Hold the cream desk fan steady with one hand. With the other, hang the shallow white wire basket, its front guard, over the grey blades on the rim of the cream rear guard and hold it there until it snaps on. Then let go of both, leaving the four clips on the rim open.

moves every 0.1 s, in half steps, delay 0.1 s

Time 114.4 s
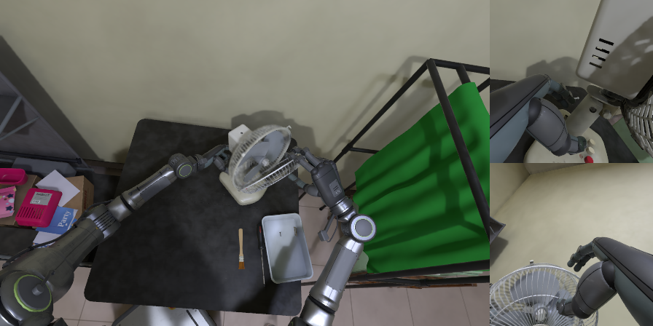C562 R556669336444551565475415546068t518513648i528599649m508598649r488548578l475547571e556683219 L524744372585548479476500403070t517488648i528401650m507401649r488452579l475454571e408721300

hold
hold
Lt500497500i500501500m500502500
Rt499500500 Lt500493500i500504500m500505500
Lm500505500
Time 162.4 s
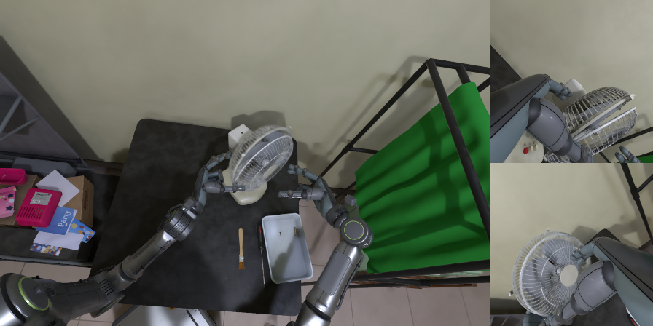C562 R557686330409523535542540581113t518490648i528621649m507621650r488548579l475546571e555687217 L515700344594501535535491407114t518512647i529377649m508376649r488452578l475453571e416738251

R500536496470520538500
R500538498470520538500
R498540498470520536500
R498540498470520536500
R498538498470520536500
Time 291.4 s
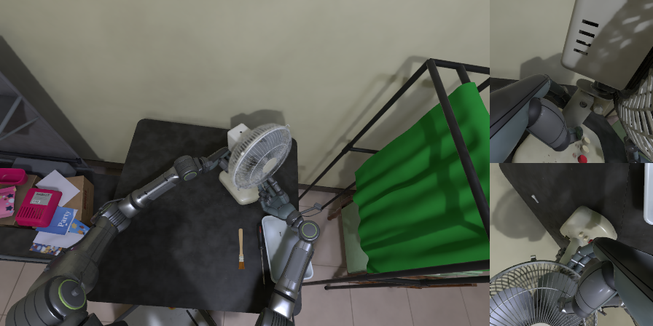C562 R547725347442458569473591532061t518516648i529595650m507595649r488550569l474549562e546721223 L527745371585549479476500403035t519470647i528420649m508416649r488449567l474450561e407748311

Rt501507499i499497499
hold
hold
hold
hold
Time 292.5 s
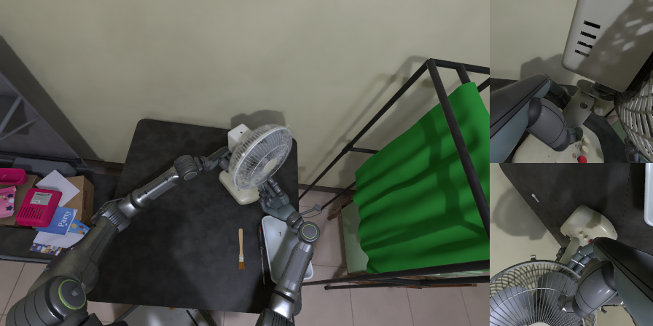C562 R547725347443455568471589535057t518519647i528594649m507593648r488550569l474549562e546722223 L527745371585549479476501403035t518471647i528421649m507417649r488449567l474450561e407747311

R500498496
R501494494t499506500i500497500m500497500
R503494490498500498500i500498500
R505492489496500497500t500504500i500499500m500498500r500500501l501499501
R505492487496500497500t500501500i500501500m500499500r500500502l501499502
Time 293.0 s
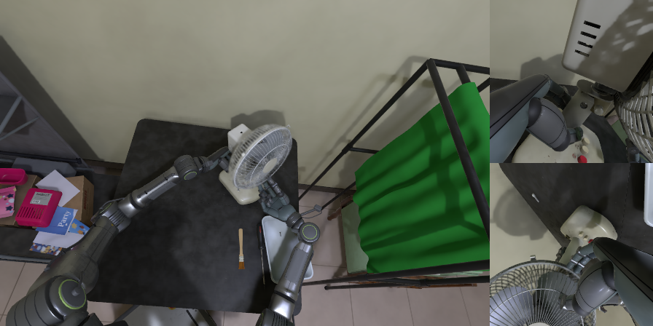C562 R548725346443454568470589535052t518522648i528592649m507592649r488550569l474549562e546722223 L527745371585549479476501403035t518471647i528421649m507417649r488449567l474450561e407747311

R506490487495500495500t500499500r500499503l501499503
R508490485m500501500r500499503l500499503
R508486485495500495500r500499503l500499503
R508488485495500495500t500499500r500500503l500499503
R508486485495500495500t500497500i500499500r500499506l500499505
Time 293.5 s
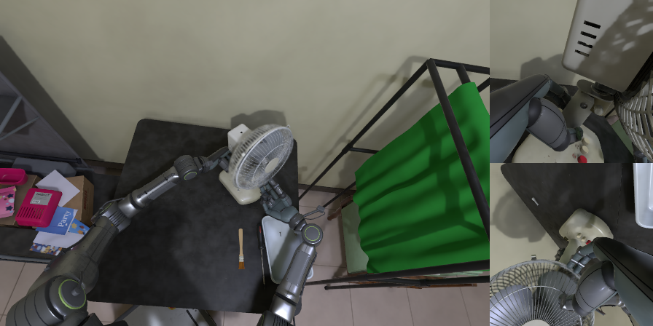C562 R549724345441459570473591532054t518522648i528594649m507593649r489549573l474547566e547723221 L527745371585549479476501403035t518471647i528421649m507417649r488449567l474450561e407747311

Ri500498500
Rr500500502l500500502
Ri500497500r500500501l501500501
R498496496500500500500
Ri500497500
Ri500496500
hold
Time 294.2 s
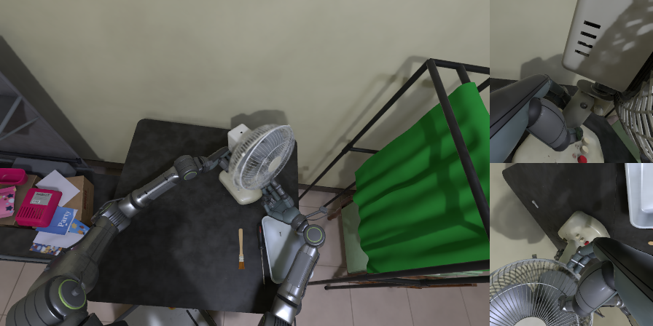C562 R550723343441462571475592529056t517519648i529593649m507593649r489548578l475547571e547724221 L527745371585549479476501403035t518471647i528421649m507417649r488449567l474450561e407747311

R500496496 L500496498500500500500
Ri499497500
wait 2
Ri500497500
R498496498
R494496501500500498500
R491496505498500498500
R489496507
R489498507
R491500505
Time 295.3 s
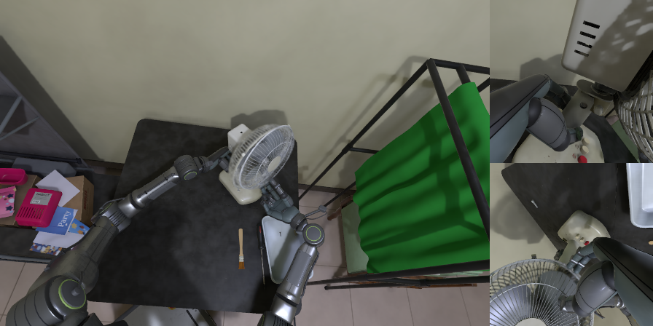C562 R549723344440463571476593529056t517519648i528593650m507593649r489548578l475547571e547724221 L527745371585549479476501403035t518471647i527421649m507417649r488449567l474450561e407747311

R493502505i500496499
R494504503
R494502503
R494502501
Ri501500500
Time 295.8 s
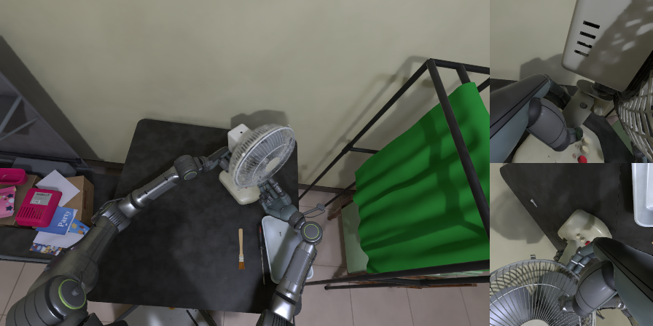C562 R548724346440463571476593528055t517519648i528590649m507593649r489548578l475547571e546723222 L527745371585549479476501403035t518471647i527421649m506417649r488449567l474450561e407747311

Ri500501500
Ri500503501
Ri500504501 Lt504458483m500522492
hold
Ri500502500
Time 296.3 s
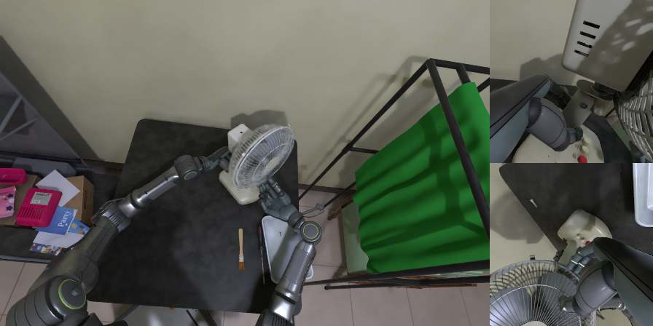C562 R548725346440463571476593528056t517518648i528591649m507593649r489548578l475547571e546723222 L527745371585549479476501403035t518471647i527421649m507417649r488449567l474450561e407747311

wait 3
Rt501501500
R500498500
R502500502
hold
hold
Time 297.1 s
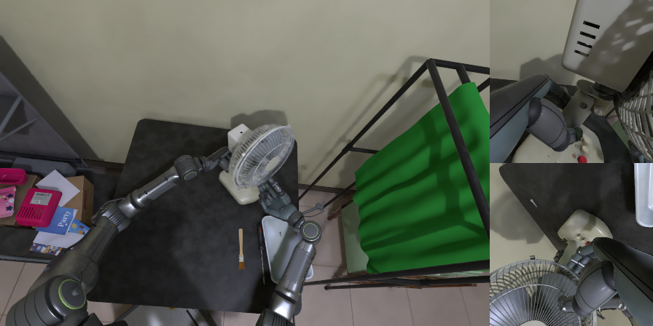C562 R548725347440463571476593528057t518518648i528593649m507593649r489548578l475547571e546722223 L527745371585549479476501403035t518471647i527421649m507417649r488449567l474450561e407747311

Ri500499500
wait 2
R496496497
R493496493
R489498491
R487500490i500499500
R487500490i500498500
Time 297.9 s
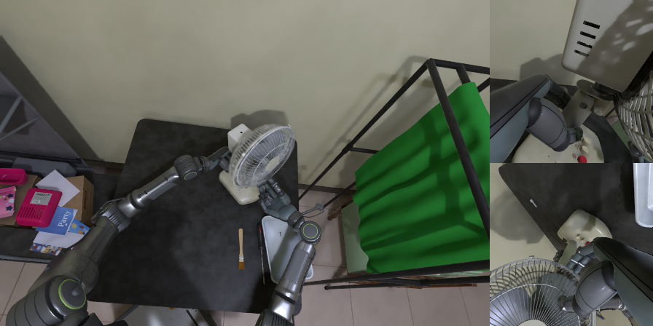C562 R547725346440463571476593529057t518518648i528593649m507593649r489548578l475547571e546723223 L527745371585549479476501403035t518471647i527421649m507417649r488449567l474450561e407747311

R486502488
R487500490
R487502490
Rt499502500
Rt498502500
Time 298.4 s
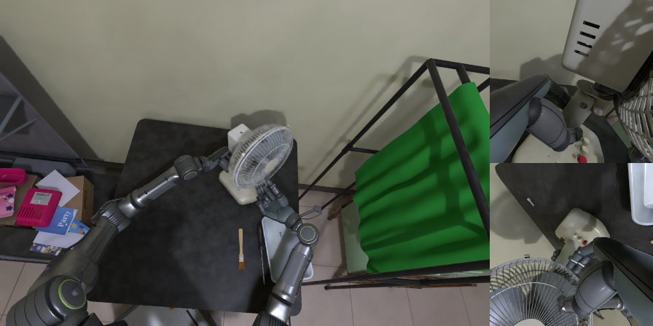C562 R545726344441463571476593528057t519518648i528593649m507593649r489548578l475547571e544726221 L527745371585549479476501403035t518471647i527421649m507417649r488449567l474450561e407747311

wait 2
Rt498503500
R498498496500500498500t498501500i500501500m500501500
R500500498500500496500
R500502498t498498500i500503500m500503500
R500504500502500496500i500503500
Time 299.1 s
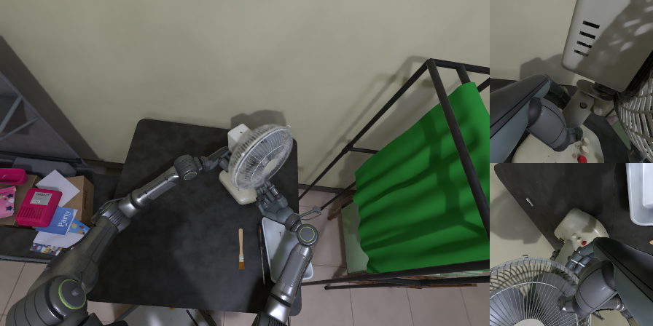C562 R545727344440463571476593528058t518518648i528593649m507594649r489548578l475547571e543727221 L527745371585549479476501403035t518471647i527421649m507417649r488449567l474450561e407747311

R498506502508500499500t499497500
R497506504515498504500
R495504507521498506500t501498500
R497504506525498505500
R498504504523498503500
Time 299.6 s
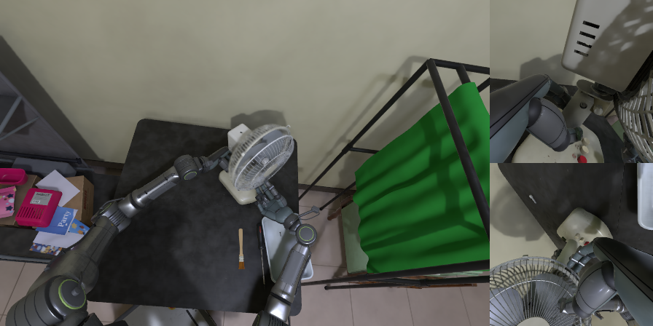C562 R545728345440457567475590535064t516515648i528597649m508596649r489548578l475547571e544726221 L527745371585549479476501403035t518471647i527421649m507417649r488449567l474450561e407747311

R498504504518498500500t502500500i500499500
R500502502512498499500
R500502500507498495500t502501500
R500502498505498495500t502502500i500498500
hold
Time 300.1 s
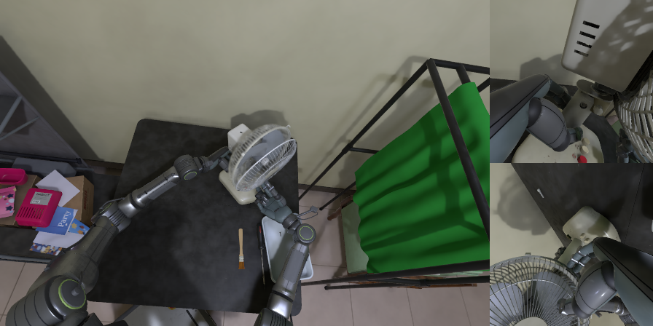C562 R545729346439450561474586544065t517513648i528597649m508596649r489548578l475547571e545722223 L527745371585549479476501403035t518471647i527421649m507417649r488449567l474450561e407747311

Rt502503500i500499500
hold
Rt501504500i500501500
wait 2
R496494497496506502500t501502501i500503500m500503500
R498490496494512503500i500502500m500502500
R497488494492512503500t502499500i500504500m500504500
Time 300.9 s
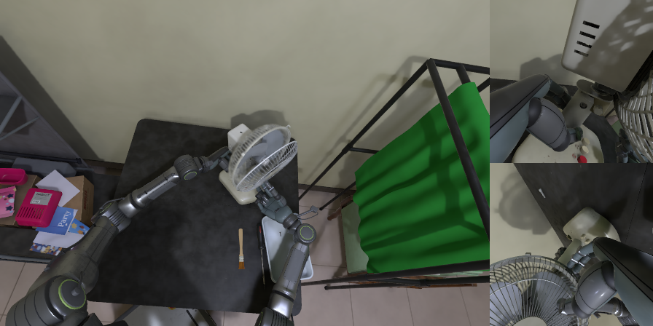C562 R545729346438450561475586545065t517514648i528597649m508597649r489548578l475547571e546721223 L527745371585549479476501403035t518471647i527421649m507417649r488449567l474450561e407747311

R499488494490508501500t502500500i500502500m500502500
R501488494490504499500t502496500i500505500m500505500 Lt505458483
R503488496490502497500t501498500i500502500m500501500
R503488496490500497500t500494500i500504500m500504500
R502486496490500497500i500501500m500502500
